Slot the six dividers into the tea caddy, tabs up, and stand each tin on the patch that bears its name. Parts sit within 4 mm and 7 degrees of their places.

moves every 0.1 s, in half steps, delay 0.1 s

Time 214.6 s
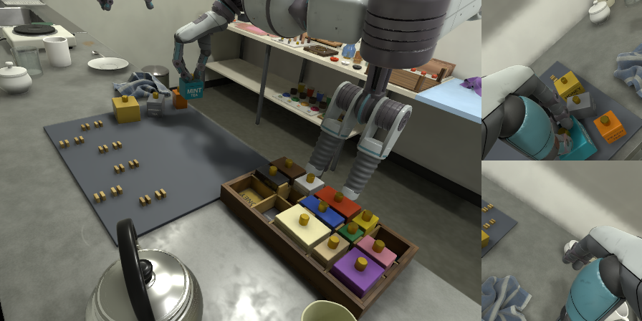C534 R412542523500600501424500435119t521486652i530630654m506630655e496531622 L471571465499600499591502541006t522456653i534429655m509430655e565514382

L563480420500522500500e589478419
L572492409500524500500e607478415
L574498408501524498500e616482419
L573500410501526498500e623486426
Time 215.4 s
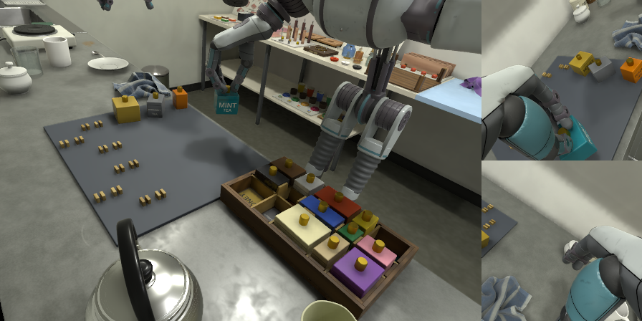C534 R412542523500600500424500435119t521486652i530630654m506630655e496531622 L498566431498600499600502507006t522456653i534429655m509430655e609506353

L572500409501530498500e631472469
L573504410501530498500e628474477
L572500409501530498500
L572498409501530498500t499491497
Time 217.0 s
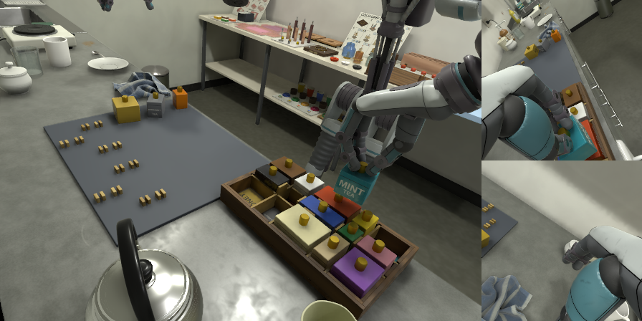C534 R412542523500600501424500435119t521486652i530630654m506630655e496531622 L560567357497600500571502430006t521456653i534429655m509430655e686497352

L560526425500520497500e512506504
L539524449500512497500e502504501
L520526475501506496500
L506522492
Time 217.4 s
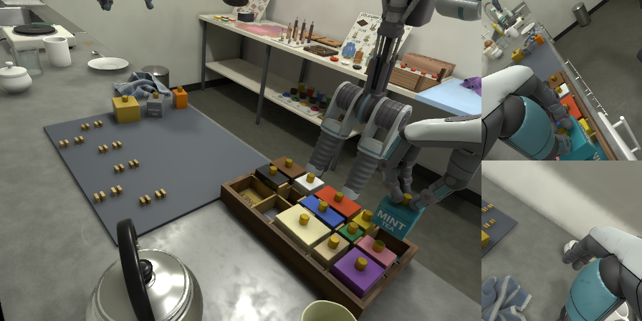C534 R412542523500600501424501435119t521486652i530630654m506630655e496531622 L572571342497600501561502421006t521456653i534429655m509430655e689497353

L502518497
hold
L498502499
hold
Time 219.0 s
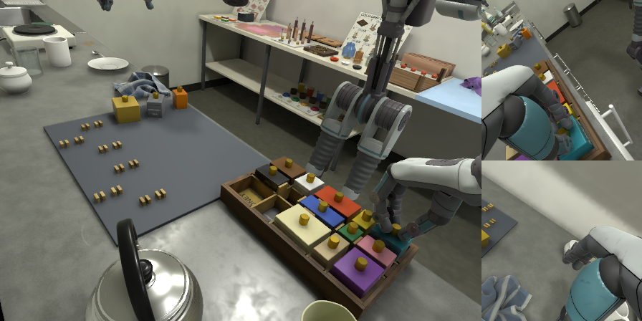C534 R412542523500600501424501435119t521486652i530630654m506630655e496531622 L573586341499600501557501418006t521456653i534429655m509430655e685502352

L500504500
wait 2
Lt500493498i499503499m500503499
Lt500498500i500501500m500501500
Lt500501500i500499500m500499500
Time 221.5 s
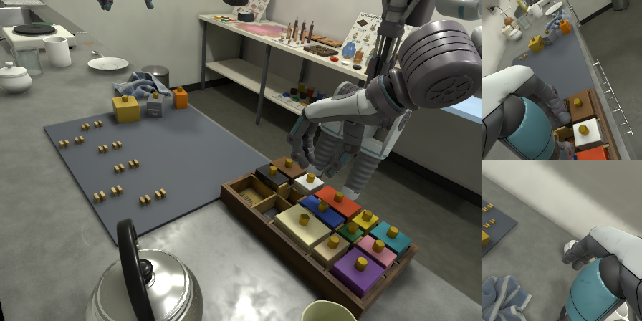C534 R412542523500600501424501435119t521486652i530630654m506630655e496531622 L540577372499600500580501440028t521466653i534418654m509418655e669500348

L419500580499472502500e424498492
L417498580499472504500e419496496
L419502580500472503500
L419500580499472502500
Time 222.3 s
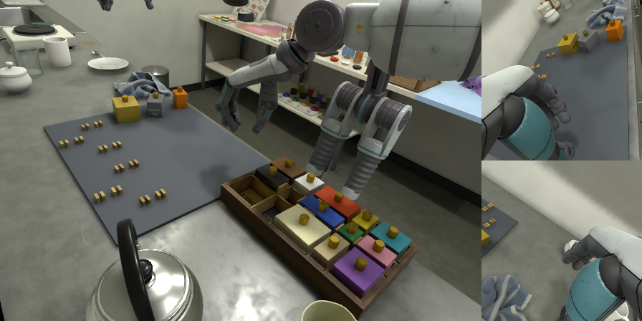C534 R412542523500600501424501435119t521486652i530630654m506630655e496531622 L506577405499600500597501476028t521466653i534418654m509418655e632502347

L418500579499472502500e389526533
L418502579499472502500e386528541
L419500580499472502500e386528548
L418500579499472502500e386524555
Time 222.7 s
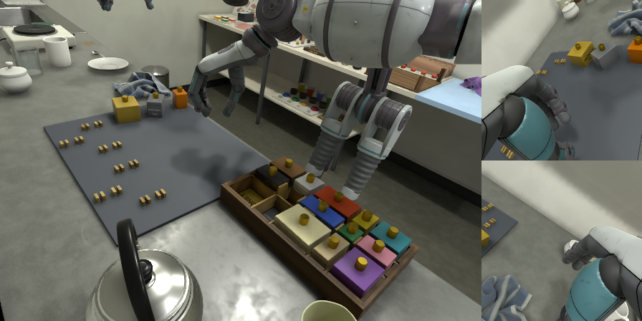C534 R412542523500600501424501436119t521486652i530630654m506630655e496531622 L489576421499600500600501497028t521466653i534418654m509418655e608507353

L417502580499472502500e386522561
L418502579499474502500e388518569
L419502580500474500500e393518575
L418500579499476502500e397514581
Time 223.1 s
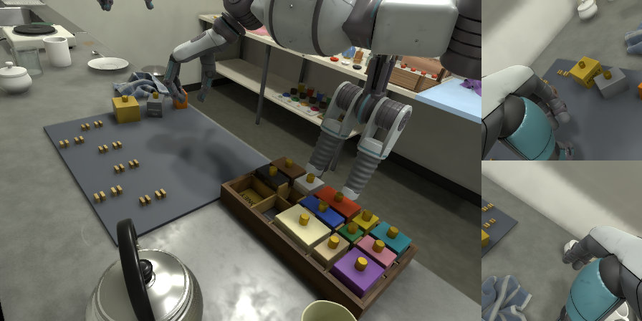C534 R412542523500600501424501436119t521486652i530630654m506630655e496531622 L471577438499600500599501516028t521466653i534418654m509418655e585511365

L419502580497476500500e401512589
L421504578497476500500e406512592
L425508572499480502500e420512590
L438520561499484502500e437516580
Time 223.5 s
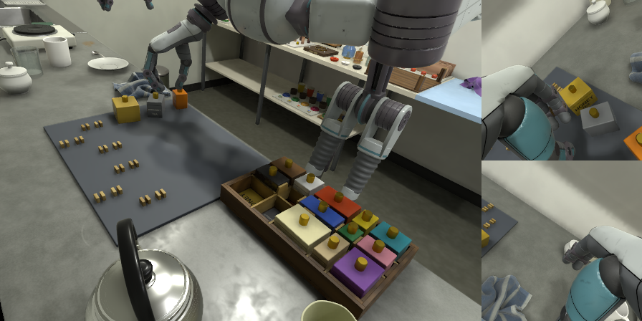C534 R412542523500600501424501436119t521486652i530630654m506630655e496531622 L454576454500600500594501533028t521466653i534418654m509418655e564514383

L460522538499488502500e460514555
L480520517
L493518502499496502500
L498512499
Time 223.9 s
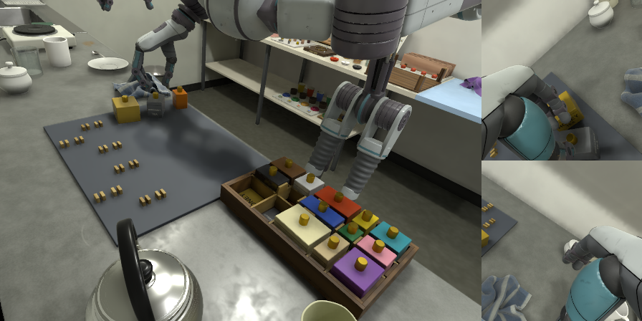C534 R412542523500600501424501436119t521486652i530630654m506630655e496531622 L445580463500600499591501542028t521466653i534418654m509418655e554516395

L498508499
hold
hold
hold
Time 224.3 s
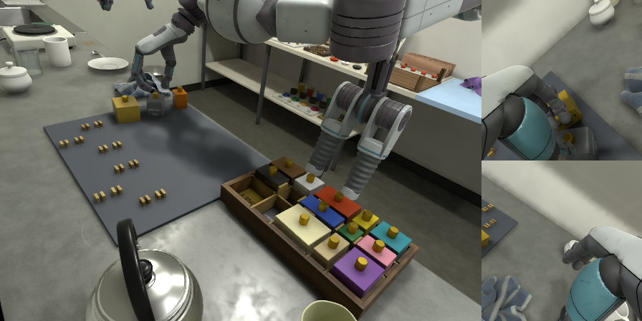C534 R412542523500600501424501435119t521486652i530630654m506630655e496531622 L444582463499600499591501542028t521466653i534418654m509418655e554517396

L502516497t500499500i500501500m500502500
L503530492t500496500i500505500m500505500
L502532494501502498500m500505500
L500520497t500496500i500505500m500506500
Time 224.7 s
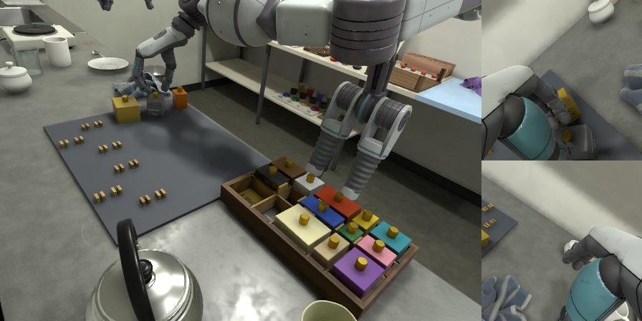C534 R412542523500600501424501435119t521486652i530630654m506630655e496531622 L445585463499600499591501542025t521465653i534420655m509420655e554519396

L500510500500500500500t500496500i500505500m500506500
Lt500496500i500505500m500506500
Lt500496500i500505500m500506500
Lt500496500i500505500m500506500
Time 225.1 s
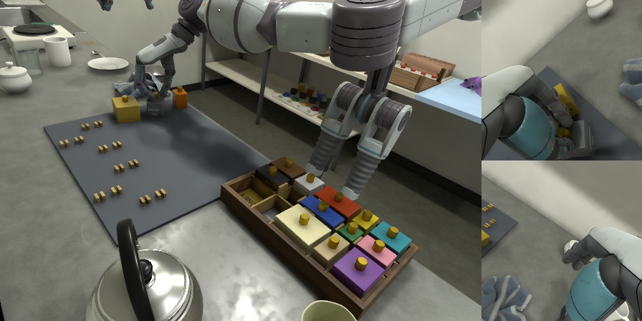C534 R412542523500600501424501435119t521486652i530630654m506630655e496531622 L445588462499600499591501542013t521460653i534426655m509427655e555521396

Lt500501500i500505500m500506500
Lt500498499i499501499m500502499
Lt501494498i499501499m500502498
Lt501489497i499501499m499502498
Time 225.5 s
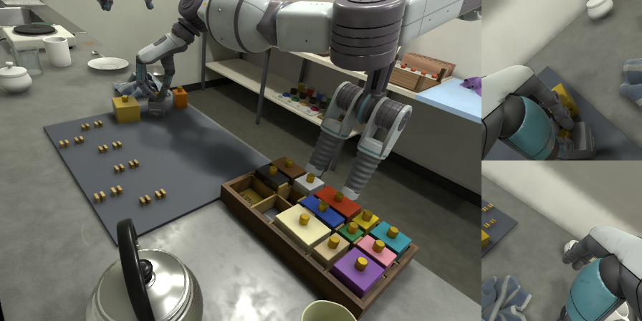C534 R412542523500600501424501435119t521486652i530630654m506630655e496531622 L445588462499600499591501542009t521461653i534430655m509432655e555521396

Lt501489497i499503499m499503498
Li499504499m499504498
L500496500t500494499
L500488500t500495499m500503499
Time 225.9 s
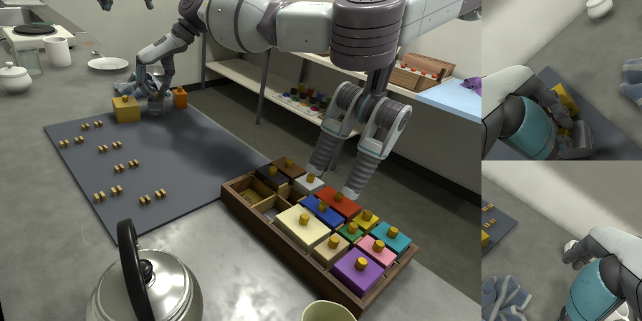C534 R412542523500600501424501435119t521486652i530630654m506630655e496531622 L445588462499600499591501542007t522457653i533429655m509431654e555521396

L500468500m500502499e496478495
L500448500i500503499e496466492
L502432497e498460489
L507428490500502500500t500493498i500504499m500503499e505462484
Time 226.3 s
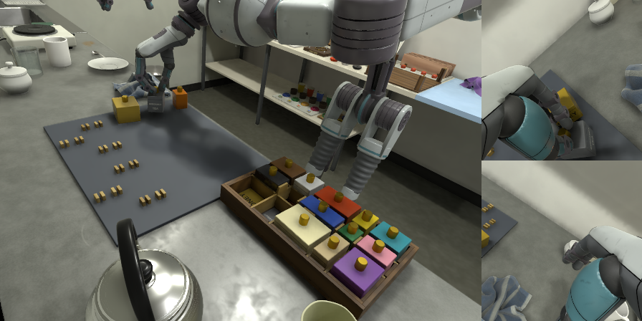C534 R412542523500600501424501435119t521486652i530630654m506630655e496531622 L445582462499600499591501542007t522458653i533429655m509431654e554517395

L518436476500506500500t500492498e518466466
L531452458500510500500i499504498e535474449
L549470432501516498500t500491498i499505498m500505498e559482426
L561480413501520498500e581486413
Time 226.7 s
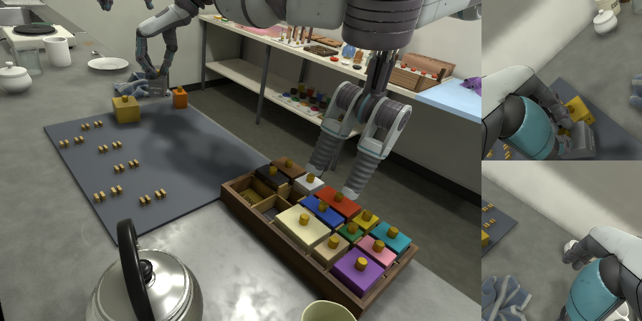C534 R412542523500600501424501435119t521486652i530630654m506630655e496531622 L448569458499600499592502538007t521457653i534430655m509431655e558510388

L568492403501522498500e593490410
L572498404500522500500e600494414
L571500406500524500500e606492419
L569502405501524498500e607490427
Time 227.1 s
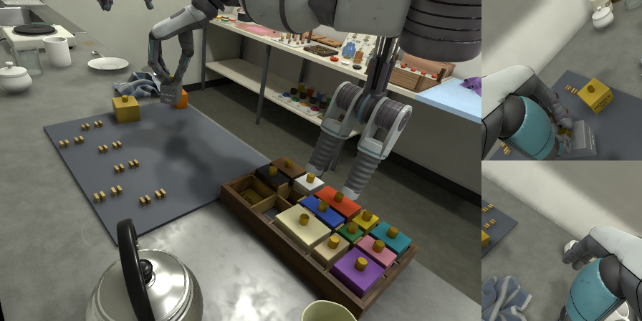C534 R412542523500600501424500435119t521486652i530630654m506630655e496531622 L462566439498600499597502524006t521457653i534430654m509431655e577508370

L568502403501526498500e610488434
L569502405501526498500e610488441
L569500405501526498500e609486448
L569500405501526498500e609486456
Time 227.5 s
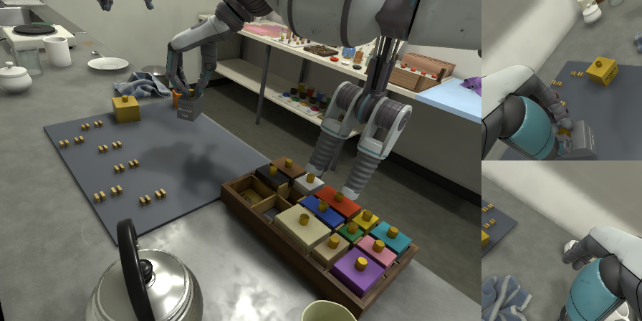C534 R412542523500600500424500435119t521486652i530630654m506630655e496531622 L477567420498600499600502505006t521457653i534430654m509431655e600506356

L569502405501526498500e606486463
L569502405501526498500e604486469
L569500405501526498500e599486476
L568500403500526500500e595488482
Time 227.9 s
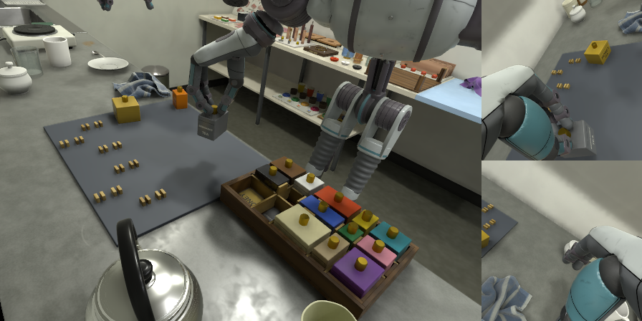C534 R412542523500600501424500435119t521486652i530630654m506630655e496531622 L492567400499600500599501486006t521457653i534430654m509431655e623503349

L568500403500526500500e588492488
L568502403501524498500e582498493
L569502405501522498500e577502497
L568504406501522498500e570504499
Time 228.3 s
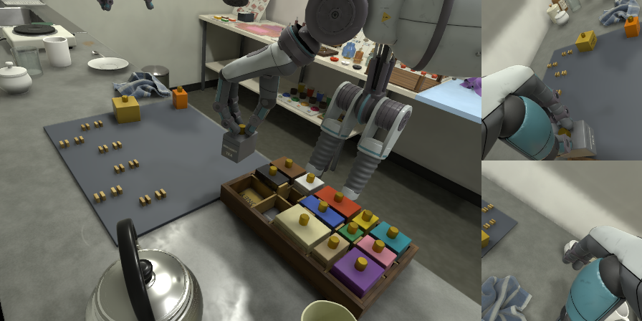C534 R412542523500600501424500435119t521486652i530630654m506630655e496531622 L507567381498600500595502468006t521457653i534430654m509431655e642501346

L566514409500520497500e559508501
L556522420500518497500e546512501
L537526445501512498500e528510503
L520526473
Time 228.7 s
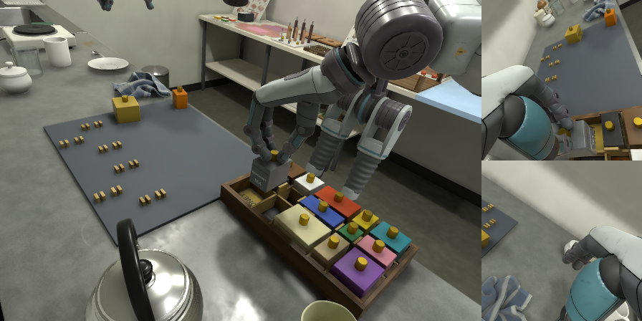C534 R412542523500600501424500435119t521486652i530630654m506630655e496531622 L521569362498600500589501455006t521457653i534430654m509431655e655503346

L505518489
L502518497498500499500
L500510500
hold
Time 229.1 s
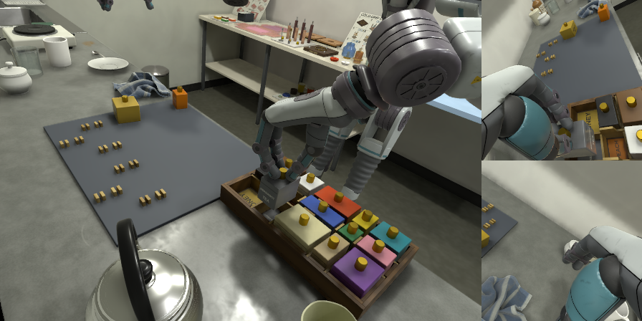C534 R412542523500600501424501435119t521486652i530630654m506630655e496531622 L524574358499600501588501453006t521457653i534430654m509431655e657505347

hold
hold
L498502503498504499500
L496506505498508496500
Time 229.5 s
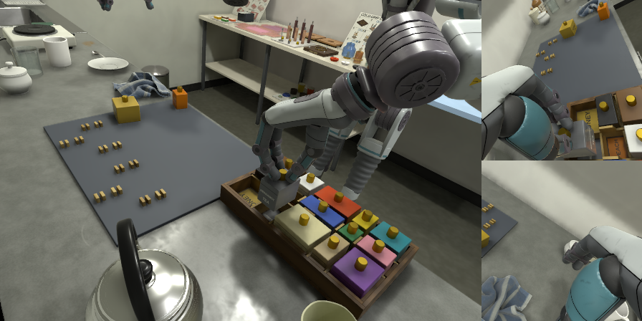C534 R412542523500600501424501435119t521486652i530630654m506630655e496531622 L524574358499600500588501453006t521457653i534430654m509431655e657505347

L496514505
L499522502
L501530498
L501534498
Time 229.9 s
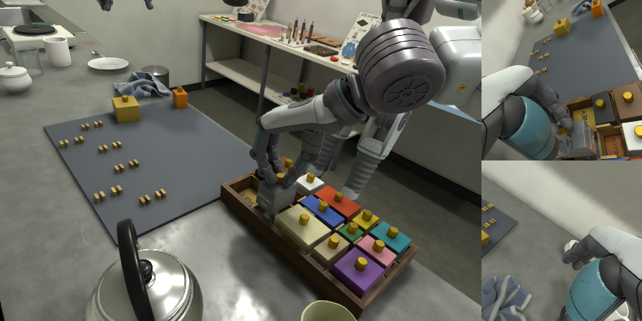C534 R412542523500600501424501435119t521486652i530630654m506630655e496531622 L523578359501600499586499450006t521457653i534430654m509431655e655506347

L502538501
L499538502
L500532500
L500524500
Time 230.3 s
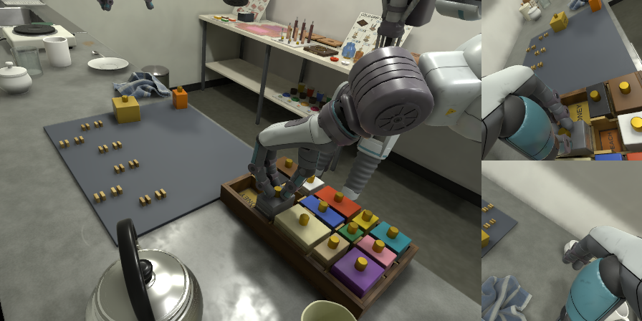C534 R412542523500600501424501435119t521486652i530630654m506630655e496531622 L523585359500600499586499450006t521457653i534430654m509431655e654509347

L500512500e498498499
hold
hold
hold
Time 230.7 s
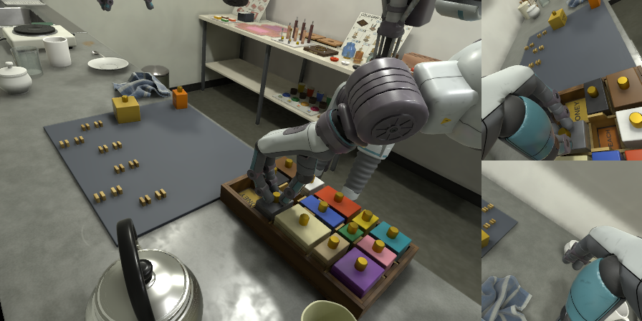C534 R412542523500600501424501435119t521486652i530630654m506630655e496531622 L524588359500600499586499450006t521457653i534430654m509431655e654510347

L500500500t500495498i499502499m500502499
L500502500500498500500t500501500i500501500m500501500
Li500499500m500499500
hold
Lt500501500i500499500m500498500
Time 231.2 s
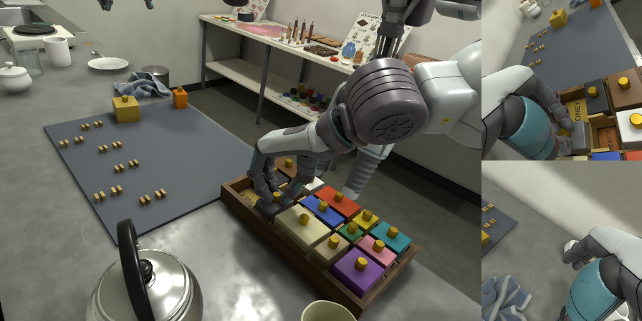C534 R412542523500600501424501435119t521486652i530630654m506630655e496531622 L523588359500600499587499450009t521459653i534429654m509430655e654510347

L500500500i500498500m500498500
L500496500t500505500i500494500m500494500
L500490500t500508500i500489500m500487500
L500478500t500507500
L498468503500502500500t500503500i499495500m500493500
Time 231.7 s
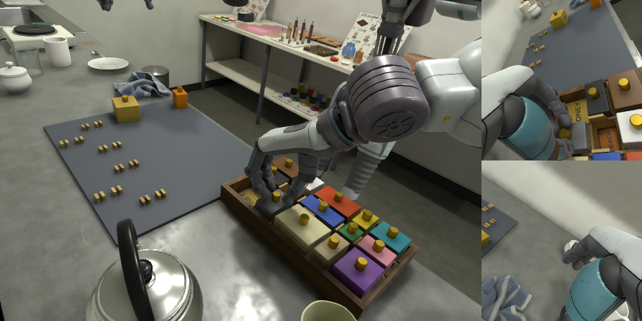C534 R412542523500600501424501435119t521486652i530630654m506630655e496531622 L523587359500600499587499450023t521464653i534421654m509422655e654510347

L491462509500500500500m500499500
L483464517
L463470537500496500500
L442478556500494500500e447488498
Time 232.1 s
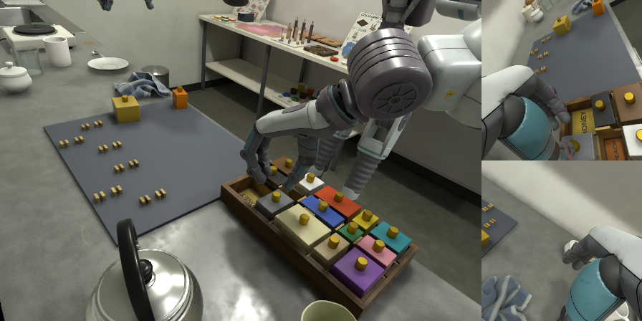C534 R412542523500600501424501435119t521486652i530630654m506630655e496531622 L521579361500600499587499451028t521466653i533418654m509418655e653507347

L425488572500492500500e430490501
L418494579500490500500e420494504
L417500583502490501500e416500506
L417500583500490503500
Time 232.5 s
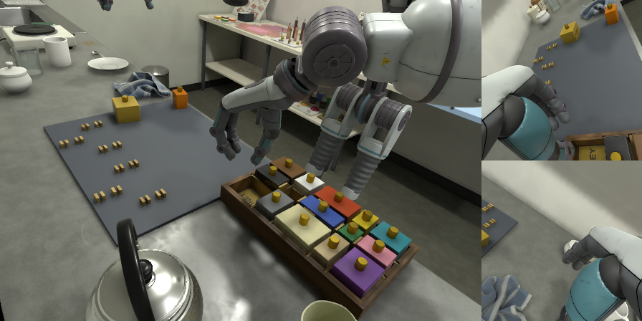C534 R412542523500600501424501436119t521486652i530630654m506630655e496531622 L505577376501600500590499456028t521466653i533418654m509418655e639506347

L418498582499488502500
L418498582499488502500
L418500582500488503500e408498524
L417500583500488503500
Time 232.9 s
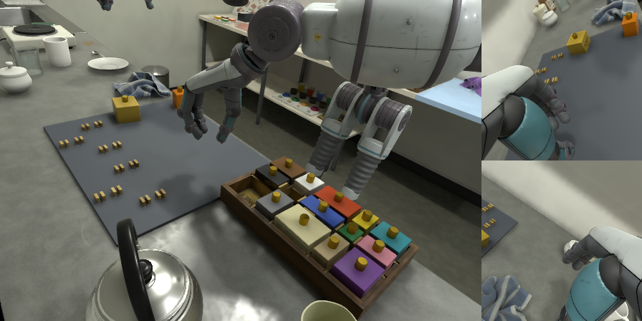C534 R412542523500600501424501435119t521486652i530630654m506630655e496531622 L487577393500600500593499464028t521466653i533418654m509418655e621506349

L417498580499488502500
L418502582500488500500e406506541
L417502580500488503500e407504543
L416498582500488503500e407504549
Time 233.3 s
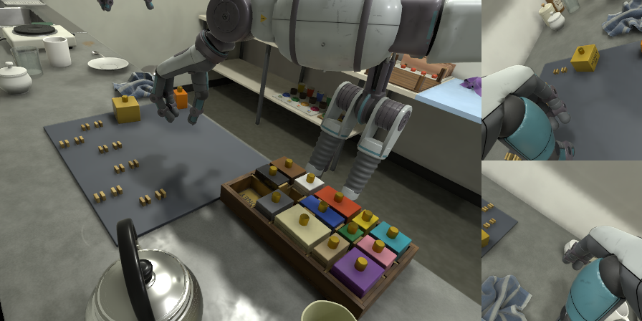C534 R412542523500600501424501436119t521486652i530630654m506630655e496531622 L470577410501600500596499472028t521466653i533418654m509418655e600507356

L418502582499488502500e408508554
L417500580499488502500e410506558
L417500580499490502500e411506564
L418502582499490502500e415508569
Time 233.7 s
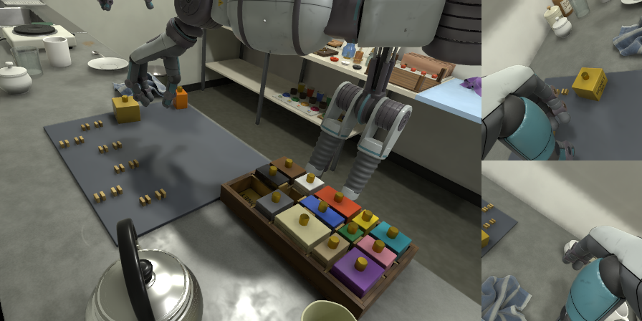C534 R412542523500600501424501436119t521486652i530630654m506630655e496531622 L452577427500600500598500481028t521466653i533418654m509418655e581507367

L418500582500490503500e417506576
L419502580500490503500e419504580
L423510575499490502500
L433520565499492502500
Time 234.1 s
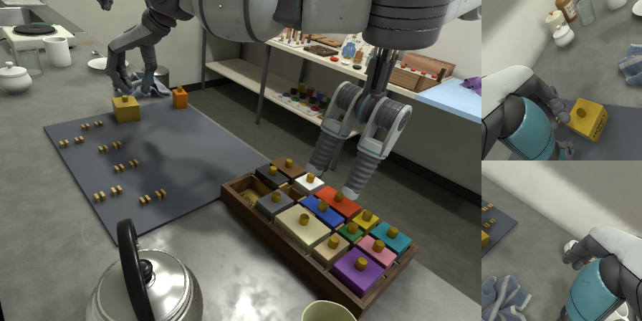C534 R412542523500600501424501436119t521486652i530630654m506630655e496531622 L434577444500600500599500487028t521466653i533418654m509418655e563508383

L455522541
L479520519499498502500
L493516502
L498514499500498503500
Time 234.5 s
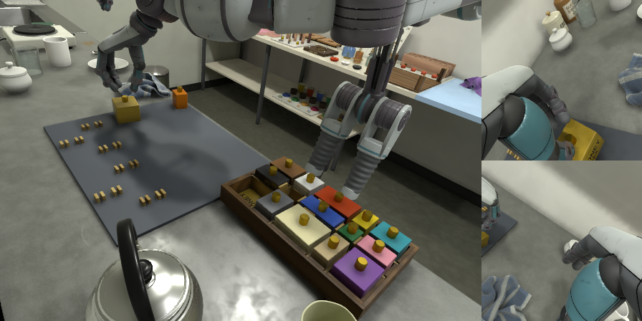C534 R412542523500600501424501435119t521486652i530630654m506630655e496531622 L426581452500600500600500490028t521466653i533418654m509418655e553511395

hold
hold
hold
hold
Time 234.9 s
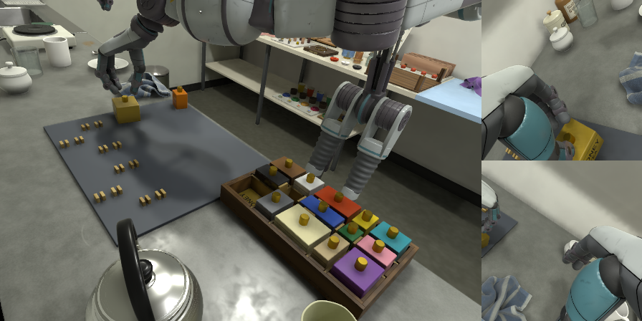C534 R412542523500600501424501435119t521486652i530630654m506630655e496531622 L426582452499600500600501491028t521466653i533418654m509418655e553513395

L501516496t500498500i500501500m500502500
L501528496t500495500i500504500m500505500e500510503
L500530497t500495500m500505500e500510503
L498518499t500495500i500504500m500505500
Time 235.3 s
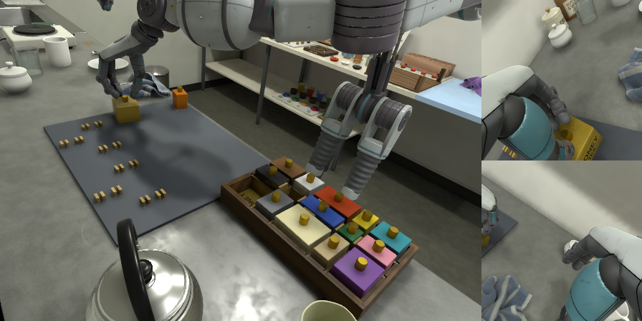C534 R412542523500600501424501435119t521486652i530630654m506630655e496531622 L426586451499600500600501491022t521463653i533420654m509421655e553514395

L500510500t500496500i500504500m500505500
Lt500496500i500504500m500505500
Lt500495500i500505500m500506500
L500502500t500495500i500505500m500506500
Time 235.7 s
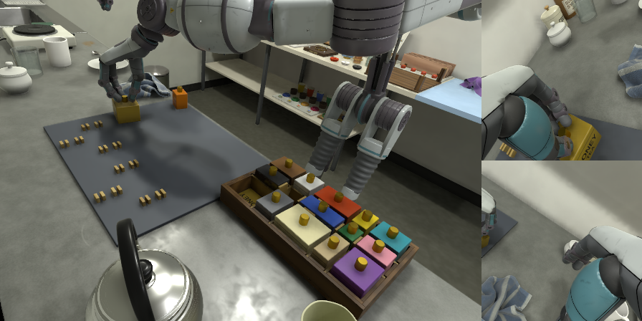C534 R412542523500600501424501435119t521486652i530630654m506630655e496531622 L426588451499600500600501491012t521458653i533425655m509427655e553515396

Lt500498500i500505500m500501500
Li500501500m500502499
Lt500495498i500501499m500503498
Lt501491498i499502499m499505498
Lt501489497i499504499m499506498
L500500500i499504499
L500498500
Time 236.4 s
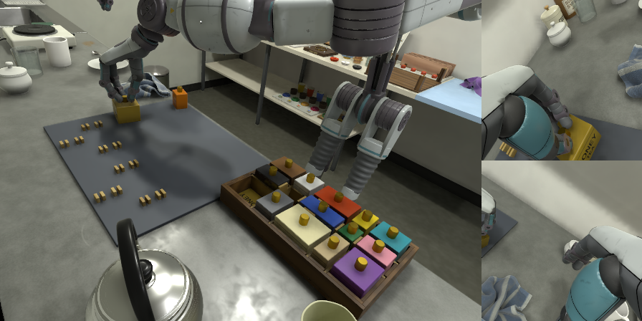C534 R412542523500600501424501435119t521486652i530630654m506630655e496531622 L426588451499600500600501491007t521456653i533428655m509429655e553515396

L500490500
L500468500t500493498i500503499m500504498
L500446500
L502430497e501458488
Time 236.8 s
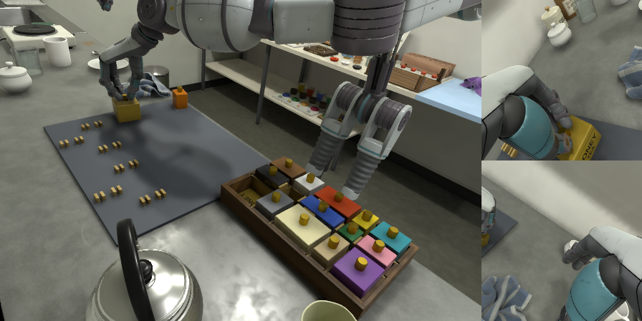C534 R412542523500600501424501435119t521486652i530630654m506630655e496531622 L426585451499600500600501491007t522456653i533428655m509430655e553514395

L509428491t501492498i499504499m500505498e506456482
L523434479t501491497e518462469
L539452464500498500500t501490497i499504498m500506497e533474452
L560470442500496500500e551482433
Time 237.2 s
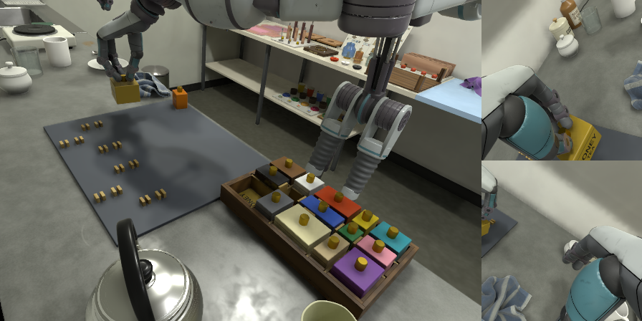C534 R412542523500600501424501435119t521486652i530630654m506630655e496531622 L428571450498600500600502491007t522456653i534428655m509430655e555506391

L576482427501496498500e569488422
L584492418501494498500e581492420
L587496418501494498500e584494425
L586502419500494497500e586496429
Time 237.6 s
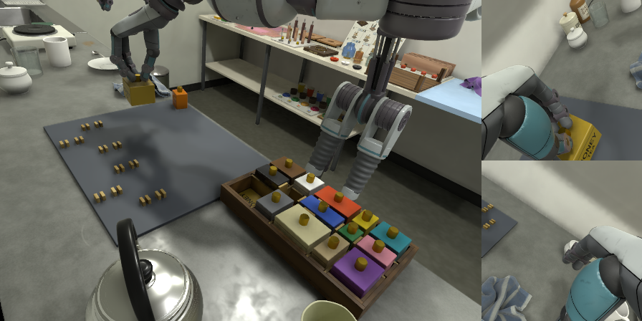C534 R412542523500600500424500435119t521486652i530630654m506630655e496531622 L442566436498600500600502495006t522456653i534428654m510430655e569503376

L586502419500494497500e589496436
L584502418500494497500e591496440
L584498418501494498500e594494445
L586504419501494498500e597496449
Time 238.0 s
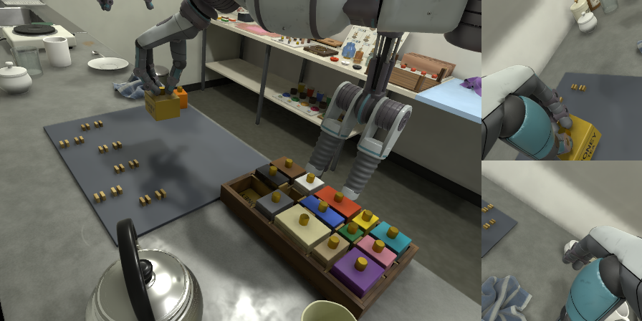C534 R412542523500600500424500435119t521486652i530630654m506630655e496531622 L461566419498600499600502499006t522456653i534428654m510430655e588502362

L586500419501494498500e597494455
L586500419500494497500e598494460
L583500420500494497500e600494464
L583500420501494498500e601492470
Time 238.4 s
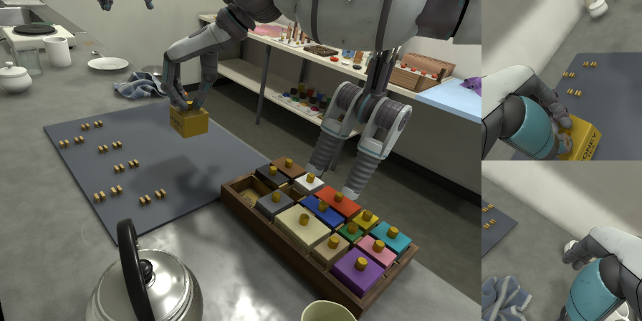C534 R412542523500600501424500435119t521486652i530630654m506630655e496531622 L479567402498600499600502504006t522456653i534428654m510430655e609501352

L583500420501494498500e603492474
L586500419498494499500e603492478
L585504421498494499500e602492483
L580512424501494498500e596496491
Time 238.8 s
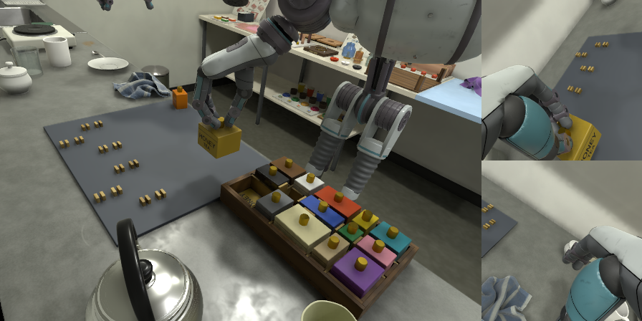C534 R412542523500600501424500435119t521486652i530630654m506630655e496531622 L497567386499600499600501508006t522456653i534428654m510430655e631500347

L569518432501496498500e585500495
L549526454e556504498
L526528477
L507518490500498500500
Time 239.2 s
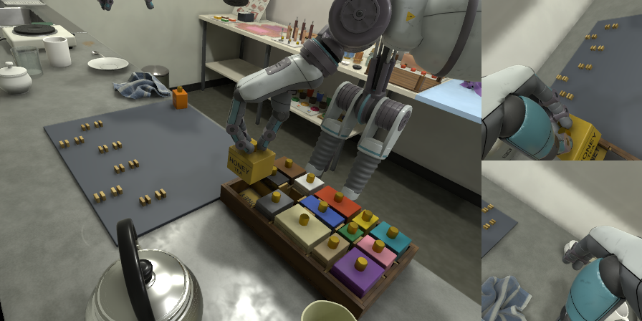C534 R412542523500600501424501435119t521486652i530630654m506630655e496531622 L512571372499600500599501511006t522456653i534428654m510430655e649500346

L501514496
L500510500
L502502501498500499500
hold
